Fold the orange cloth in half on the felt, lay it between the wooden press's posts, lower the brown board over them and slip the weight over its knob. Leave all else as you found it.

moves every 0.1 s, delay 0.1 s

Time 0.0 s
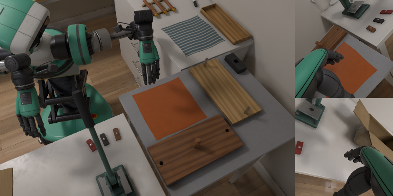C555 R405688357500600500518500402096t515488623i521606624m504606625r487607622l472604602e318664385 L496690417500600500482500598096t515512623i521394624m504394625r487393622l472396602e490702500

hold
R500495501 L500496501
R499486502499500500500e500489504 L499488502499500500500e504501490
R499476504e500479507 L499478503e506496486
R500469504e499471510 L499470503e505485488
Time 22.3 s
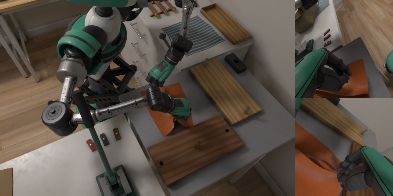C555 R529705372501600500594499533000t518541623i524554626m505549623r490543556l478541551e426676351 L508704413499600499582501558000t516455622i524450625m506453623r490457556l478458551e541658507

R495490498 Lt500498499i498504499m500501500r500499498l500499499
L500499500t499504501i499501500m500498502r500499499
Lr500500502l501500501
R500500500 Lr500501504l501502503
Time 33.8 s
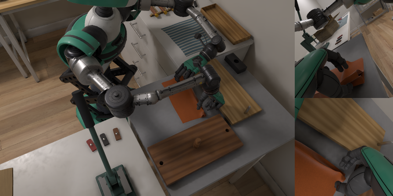C555 R561715388469593481588536531035t515522624i524571625m506572625r490540564l478539558e476674368 L540714429467592480574539555034t515478624i524429625m507428625r490459564l478460558e546683526

R506490504502499484500l500500501 L506489505502498484500r500501501
R499490501502499483500 L499489501502499483500r500501501l500500501
R493490498502499483500 L494489498501499483500
R492490497501499484500 L492489497501500484500e499479504
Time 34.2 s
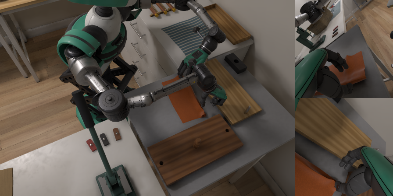C555 R565711390489598484593516533035t515522625i524571625m506572625r490540566l479539559e469675363 L544710431487598483579520558034t515478624i523429626m506428625r490460566l479461559e546676529

R493492497501499487500 L493492498500500487500
R495494499501499491500 L496494498500499491500
R497497500501500495500 L498497499500499495500
R499499500500500498500
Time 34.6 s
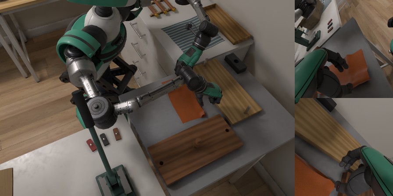C555 R563708389508599485594498535035t515522625i524571625m506572625r490540566l478539559e460677358 L542707430506598484581505558034t515478624i523429626m506428625r490460566l478460559e546670530

hold
R500500500
hold
R498502500500502501500 L500502501500502500500
R494507500500505501500 L501507503500505501500
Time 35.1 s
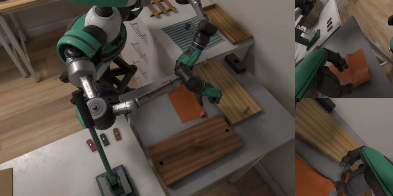C555 R563708389510598485594496535035t515522625i524571625m506572625r490540566l478539559e459677358 L542707430508598484581504559034t515478624i523429626m506428625r490460566l478460559e546669530

R491515499499508501500 L502515504499508501500
R490524499499510501500 L502524504499510501500
R492526499499508501500 L502527503500508501500
R495525500e495504498 L501524502500505501500e500510498
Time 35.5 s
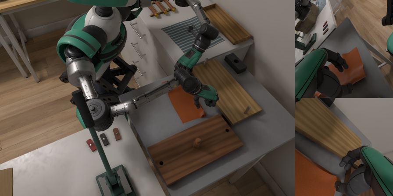C555 R560713388507598484597497525035t515522625i524571625m506572625r490540566l478539559e457679357 L542712431505598482586505550034t515478624i523429626m506428625r490460566l478460559e546673530

R498516500500502500500 L500516501
R499507500 L499508500
R500501500500500500500 L499502500
R500500500
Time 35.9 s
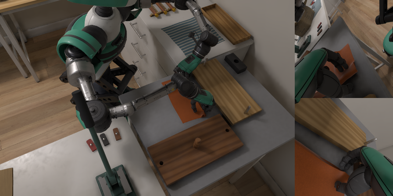C555 R558721388506598483598498521035t515522625i524571625m506572625r490540566l478539559e455680356 L543720432503598482588506547034t515478624i523429626m506428625r490460566l478460559e546676529

hold
Rt500502500i500498500m500499500 Lt500499500i500502500m500501500
R499499500t500508500i500492500m500493500 L499500500t500493500i500505500m500507500
R498499499t500506500i500494500m500494500 L498500499t500489500i500505500m500511500
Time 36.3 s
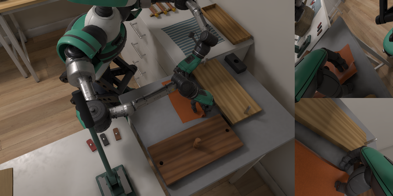C555 R558721388506598483598498521033t515523625i524570625m506571625r490540566l478539559e455680356 L543720432503598482588506547033t515478624i523430626m506429625r490460566l478460559e546676529

R498500499t501512497i499494498m500494498r500500498l501500499 L498500499i500506500m500505500
R498500499t500502500i500497500m500498500r501500500l501500500 L498500499t500496500i500506500m500505500
R498500500t499502500i500496500m500496500r501500500 L498500500i500503499m500502499
R497499499i500498501m500497501r500500501l500500501 L498501500t502486495i499509497m499509497r500499498l501500499
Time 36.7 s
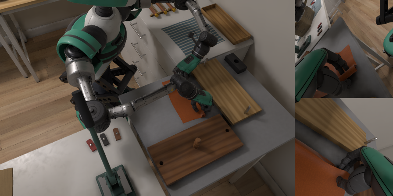C555 R557721388506598483598498521017t516532624i524563625m506565625r490540566l479539559e455680356 L542720431503598482588506547017t515468624i523435626m506438625r490460566l478460559e546676529

R497500499t500504499i500498499m500498499 L498501500t503474490i498514495m499514494r500500497l501500497
R497500499t502517494i499492497m499493497r499500498l500500498 L498500499r500500497
Rt500499500i500501500m500501500r499500500l500500499 L498499499t501488495i499507498m500507497r500500497l501500497
Rt500505499i499497500m500497500r500500499l500500499 Lt501491496i500506498m500505498r500500497
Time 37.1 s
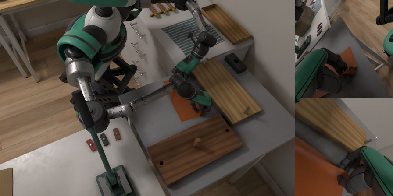C555 R556721388506598483598498521002t516541621i523557624m506559623r490540565l479539559e454680356 L541720431503598482588506547000t516457621i523441624m506445623r490460563l479460557e546677529

Rt501511496i499494498m500494498r500500497l500501498 Lt500494498i500505499m500504499r500500497l500500498
Rt502517494i499491497m500491497l501500497 Lt500498500i500503500m500502500r500500497l500500498
Rt501510496m500495498r500500497l501501497 Lt499501501i500502500m500501500l500500498
Rt500503499i500496499m500498500r500500497l501501498 Lt499502501m500501500r500499498l500499498
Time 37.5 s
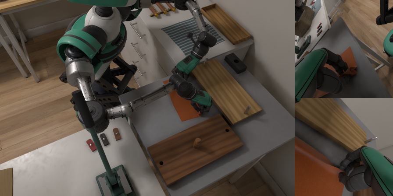C555 R556721388506598483598498521000t516544621i523556624m506555623r490540562l479540556e453680356 L541720431503598482588506547000t516458622i523442625m506445624r490460559l479460554e546676529

Rt500500501i500498500m500500501l500501498 Lt499502501i500501500
Rt500501500i499497500m500499500r500501497l500500498 Lt500500501i500501500r500498500l500499500
Rt501509497i499494498m499496498l500500498 Lt501493498i499504499m500504499
Rt501512496i499492498m499494498r500501497l500501498 Lt502485494i499508497m499507497
Rl500501498 Lt502485494m499507497r499499499l500499499
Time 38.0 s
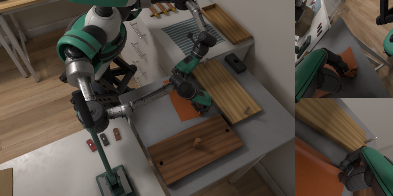C555 R556721388506598483598498521000t516543622i523555624m506555623r490541559l478541553e453680356 L541720431503598482588506547000t516460623i523443624m506446624r490458558l478459553e546676529

Rt501511495r500501498 Lm499507497r499499498
Rt501513495i498491497m500494498
R500498500r500501499 L500499500i498507498l500500499
R500493501m500494497r500501499 L501493500m500507497r500500499
R501486501i498491497m500493497 L501486500
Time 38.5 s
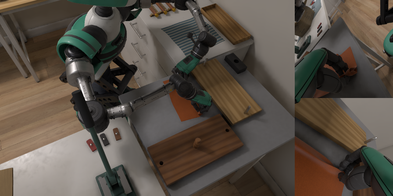C555 R556720388506598483598498521000t516543623i524555625m506554624r490542556l478541551e453680356 L541720431503598482588506547000t516459623i523444624m506446624r490457557l478458552e546676529

R501480501t501514494 L501480500i499508497m500507497
R501478501 L501478500t502485494
R501480502t501515494i498491496 L502480500e500489498
R501485501 L502485500
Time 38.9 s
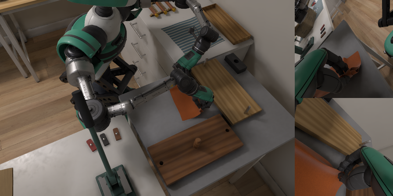C555 R557713388506598483598498521000t516543623i524554625m506553624r490543556l478541551e454678356 L541712431503598482588506547000t516459623i523444625m506447624r490457556l478458551e546674528

R501491500 L501492501m499508496
hold
hold
R499500501
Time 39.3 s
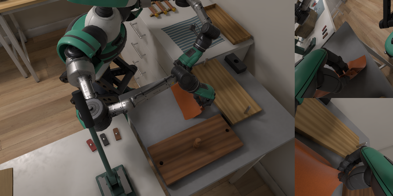C555 R557710388506598483598498521000t516543623i524555625m506553624r490543556l478541551e455677356 L542709431503598482588506547000t516459623i524444625m505447624r490457556l478458551e546672528

hold
hold
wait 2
R506491498500498500500 L503491497500498499500
R512482496499496499500 L507482494499496499500
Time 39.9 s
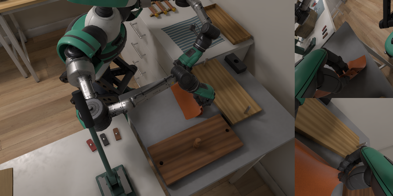C555 R557710388506598483598498521000t516543623i524555625m506553624r490543556l478541551e455677356 L542709431503598482588506547000t516459623i524444625m505447624r490457556l478458551e546672528

R519471495499494498500 L511471491499494499500
R524466494499493498500e519486509 L514466490499493498500
R530465496498493497500 L520465492499492497500
R533472501498493496500 L525472498498493496500e498484496
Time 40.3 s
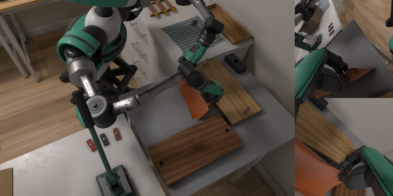C555 R564700386508598483596497529000t516543623i524555625m506553624r490543556l478541551e461674359 L546699428506598481585505553000t516459623i524444625m505447624r490457556l478458551e546668525

R536490510498496495500 L531490507498496496500e499494504
R536506515498499495500 L534507515498498495500e501502509
R534519517498500496500 L534520517498500496500e501510513
R530524516498500496500 L530523516498500497500
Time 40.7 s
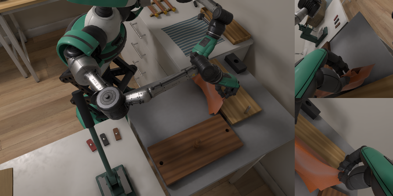C555 R578694389515597481594493535000t516543623i524555625m506553624r490543556l478541551e472671365 L558694430513597480581501558000t516459623i524444625m505447624r490457556l478458551e545665526

R528525515 L527523514499500498500
R527521514 L527520514499500498500
R526518514499500499500 L526518514
R526516514 L526516514
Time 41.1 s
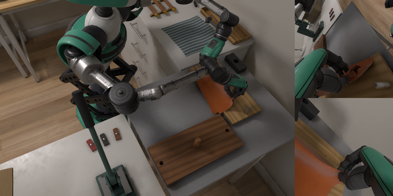C555 R590703395518596479593491535000t516543623i524555625m506553624r490543556l478541551e481674372 L570703436516596477581500558000t516459623i524444625m505447624r490457556l478458551e546669530

R526515514 L525514514
R525514513 L525513513
R521512512 L522511511
R517509510 L518509509
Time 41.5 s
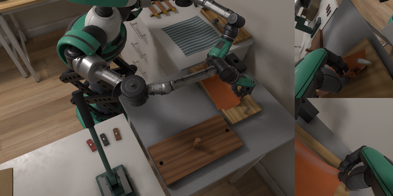C555 R601710400518596478593491535000t516543623i524554625m506553624r490543556l478541551e489676382 L580709441516596477581500558000t516459623i524444625m505447624r490457556l478458551e546673529

R510505506 L510505505
R504501502
hold
R499499500500500499500
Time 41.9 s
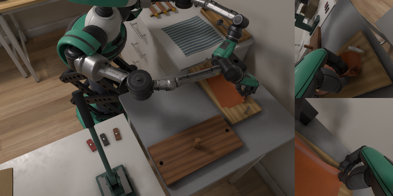C555 R606712403518596478593490535000t516543623i524555625m506553624r490543556l478541551e493677388 L585712444516596477581500558000t516459623i524444625m505447624r490457556l478458551e546674528

hold
R500500500
hold
hold
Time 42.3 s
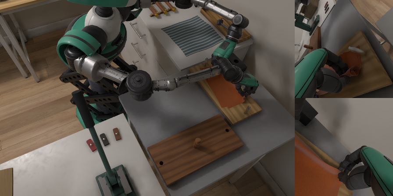C555 R606712403519596478593490535000t516543623i524555625m506553624r490543556l478541551e493677388 L585711444516596477581500558000t516459623i524444625m505447624r490457556l478458551e546674528

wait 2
R495492497 L494492497e500493501
R489483493500499501500 L487483493500499500500e500489502
R483472489501498501500 L480473488500497500500e500486502
R479468487501497501500 L475468485500497501500e499486500
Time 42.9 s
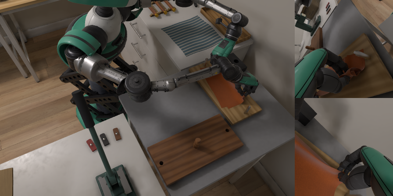C555 R603708401518596478593490536000t516543623i524555625m506553624r490543556l478541551e492676386 L582707442517596477581500559000t516459623i524444625m505447624r490457556l478458551e546672528

R476468485500496501500 L472467482500497502500
R475470483500496502500 L470470480500496502500
R474475482500495503500 L468475478500495502500
R474478480500495503500e483491482 L467478477500495502500
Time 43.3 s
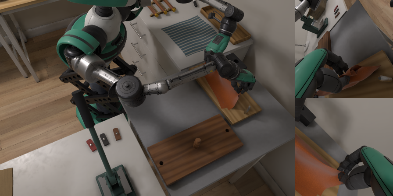C555 R594696395518596480591491540000t516543623i524554625m506553624r490543556l478541551e485672378 L571695435516596479578501563000t516459623i524444625m505447624r490457556l478458551e545667528

R473481480500494503500e481492481 L466481475499495502500e497488492
R474486481499495502500 L467486477499495503500e498489494
R487499490499496501500 L481499487499496502500
R502513501499497501500 L498513499498497500500
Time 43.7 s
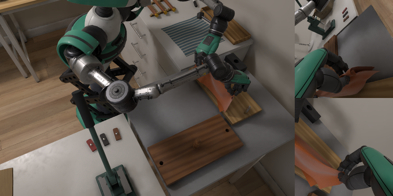C555 R583689387517597480588494547000t516543623i524554625m506553624r490543556l478541551e478669370 L558688425514597479573504568000t516459623i524444625m505447624r490457556l478458551e545662525

R516526511499498500500 L515525511
R523529516 L522528516498500499500
R525528518499500499500 L524528517
R524523517 L524525516499500499500
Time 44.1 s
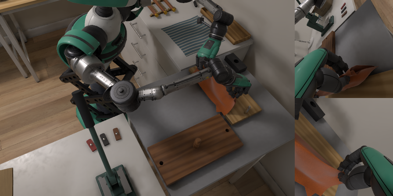C555 R590699392517596480587495549000t516543623i524554625m506553624r490543556l478541551e481673373 L563698429515596477572505569000t516459623i524444625m505447624r490457556l478458551e545666529

R523520516499500499500 L524520516500500499500
R524517515 L525517516500500499500e500506506
R525516515 L524515515e500504503
R525515515 L524515515
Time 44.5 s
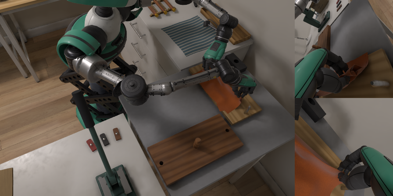C555 R600707398518596479587495549000t516543623i524554625m506553624r490543556l478541551e489675382 L573706435516596477572504569000t516459623i524444625m505447624r490457556l478458551e546671532

R522512514 L522512513
R517509511 L518510511
R510505506 L510505506
hold
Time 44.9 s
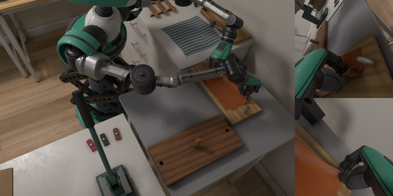C555 R608712403518596479587495549000t516543623i524554625m506553624r490543556l478541551e496676394 L582711440516596477572505569000t516459623i524444625m505447624r490457556l478458551e546674532

hold
R499499500500500499500
R500499500
hold
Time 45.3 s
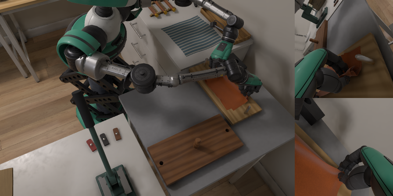C555 R608712403519596479587494549000t516543623i524554625m506553624r490543556l478541551e497676396 L582711440517596477572504569000t516459623i524444625m505447624r490457556l478458551e546674532

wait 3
Rt501512495i498492497m500495497 Lt501487495i499506498m501505497
R499499500t500501498i500501499m500503499r500498502l501499503 L500499500t500498499i499498500m501497500r500501502l500500501
R499498500t499486501i500512500m500513501r500498507 L500498500t499512501i500489501m501486501r500502506l501502506
Rt499480502i500516500m500517501r500499506l501498507 Lt499518501i500485500m500483501r501503507l501502507
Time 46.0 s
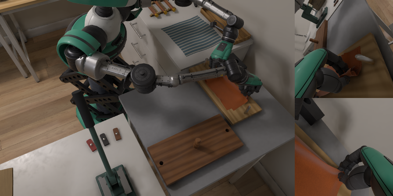C555 R608712403519596479587494549000t516543622i523555625m506554624r490542556l478541552e497676395 L582711440517596477572504569000t516459623i524444625m506446624r490458557l478458551e546674532

R500497500t499481503i500515501m500514502r500499504 L499498500t499518502i501487501m500486501r500501507
Rt500490501i500507501r500500502 L500498501t500510501i500494500l501501503
R503498503502500497500i500502500m500502500r500500502l500500502 L505498504502500497500r500500502l500500501
R506500505504500493500r500500502 L511499508504500493500t500501500r500500501l500500501
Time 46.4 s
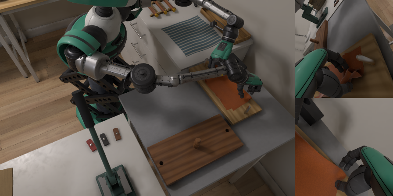C555 R608711403519596479587494549033t515523625i524571626m506571626r490540563l479539558e497676395 L582711440517596477572504569033t515477624i524429625m506429625r490460565l479461558e546674532

R510500507505500490500r500500502 L516500512506500489500
R511499508506501488500r500500502 L519498515506500488500
R510494507507503489500 L517491513506501489500
R505487502506505494500 L512482509505502492500e498483498
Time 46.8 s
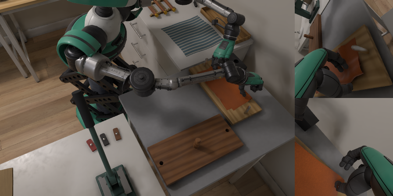C555 R612711406530594485586480548034t515522624i524571625m506571625r490540565l479539560e495679393 L588710445528594483572491569034t515478624i523429625m506428625r490460566l478461559e546671533

R497478495503508502500 L502470501502504497500
R488473487500509509500 L493462497499505503500
R478480483498508513500e495478493 L487466497497506507500
R471491482498505514500e492484486 L487476501497505508500
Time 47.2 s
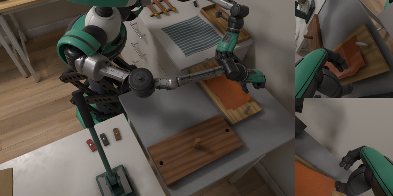C555 R612704404529595486590478538034t515522624i524571625m506571625r490540566l479539560e495676391 L590700446532593485574485565034t515478624i523429625m506428625r490460566l478461559e545665531

R472500484498502512500 L490487504498504507500
R479503489498500509500 L492492505498503506500
R488502494
hold
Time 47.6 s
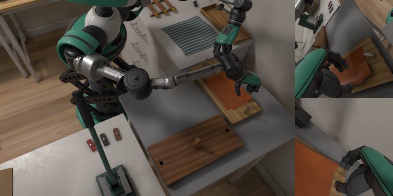C555 R601702398513598483594494534034t515522624i524571625m506571625r490540566l479539560e491672386 L585693447522595480579495561034t515478624i523429625m506428625r490460566l478461559e545665530

hold
hold
R498509500
R496519499
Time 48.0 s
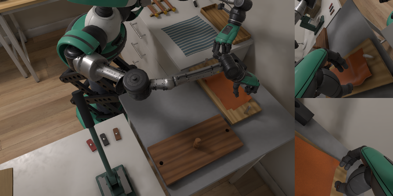C555 R600703397512598482594495535034t515522624i524571625m506571625r490540566l479539560e491672385 L585693447521596479579496561034t515478624i523429625m506428625r490460566l478461559e545665530

R495527498501500499500
R495527499
R495522499
R494514499
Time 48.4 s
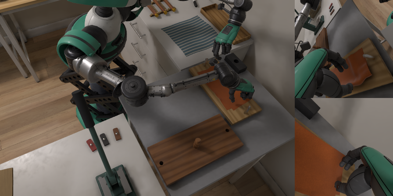C555 R598713397512598483594494535034t515522624i524571625m506571625r490540566l479539560e489677381 L585693447521596479579496561034t515478624i523429625m506428625r490460566l478461559e545665530

R492506498
R489501497
R489497496
R490494497t500499500
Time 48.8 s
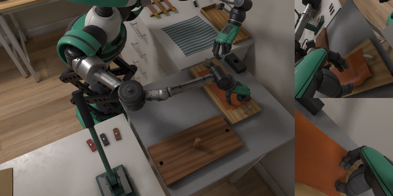C555 R595715396513598483594494535034t515523624i524571625m506571625r490540566l479539560e486679378 L585693448521596479579496561034t515478624i523429625m506428625r490460566l478461559e545665530

R495487499e496492496
R498484500
R500487500
hold
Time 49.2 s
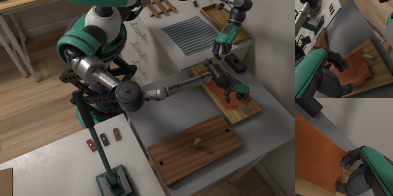C555 R593711395513598483594494535035t515522624i524571625m506571625r490540566l479539560e484677376 L585693447521596479579496561034t515478624i523429625m506428625r490460566l478461559e545665530

R500499500
hold
hold
R495492495500504500500t500496500i500504500m500504500 L496499502499497502500
R490484490501507500500 L491498505497494504500
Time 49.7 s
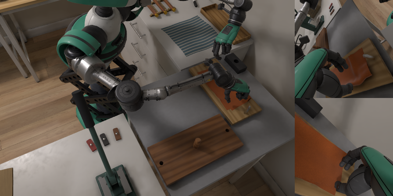C555 R593710395512598483594494535035t515522624i524571625m506571625r490540566l479539560e484677376 L585693447521596479579496561034t515478624i523429625m506428625r490460566l478461559e545665530

R485475484502511500500t500497500 L487497508496490506500
R483471481503513500500 L484497509495489507500
R481471478503515500500 L483498509494488507500
R479476476503517500500 L482498510493487508500
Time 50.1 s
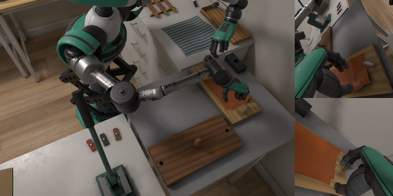C555 R588702390510598484597493522042t515518624i524575625m506575625r490540566l479539560e480673372 L580692450517596477572504570034t515478624i523429625m506428625r490460566l478461559e544667539

R477484475503518500500e481490485 L483497510493487508500e491504534
R476491474503518501500 L483497510494487508500
R476497473503518501500 L483497509494487508500
R476499472503519501500 L483498509494488508500
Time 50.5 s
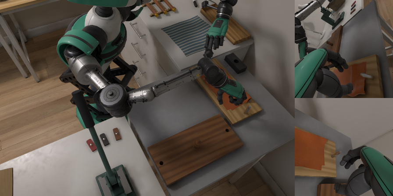C555 R579695380507599486600492497042t515518624i524575625m506575625r490540566l479539560e472670366 L573691453512595471557518580034t515478624i523429625m506428625r490460566l478461559e541669553

R476500472503519500500 L484498509494488507500
R476500473504519500500 L484497509494488507500
R476500473504519500500 L483497510494488508500
R476500473503519501500e483497492 L483497510494488508500
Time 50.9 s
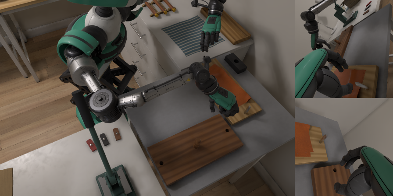C555 R569695369504599490595493471042t515518624i524575625m506575625r490540566l479539560e464670360 L566691457508593465540529587034t515478624i523429625m506428625r490460566l478461559e536671564

R475500473503519501500e481497492 L484498510494488508500
R475500472503519501500e483498493 L483498509494488507500
R476500472504519500500e485499494 L483498509494488507500
R476500473504519500500 L483497509494488507500
